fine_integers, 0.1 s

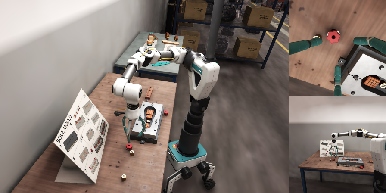R 590 204 85, -1 -1 -100, -60 -80 1, 76, tips 0 -44 199, 38 22 200, -39 22 200. Base. Camera 876 994 900, -34 -77 -55, -93 36 7
58966,20437,8513,29736,-9826,-102,7572,0,-4404,19947,3831,2191,19982,-3860,2235,19997,0,0,0

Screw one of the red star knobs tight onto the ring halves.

60572,21335,5502,30270,-8132,74,7539,0,-4424,19949,3802,2169,19978,-3853,2283,19995,-4,-20,0
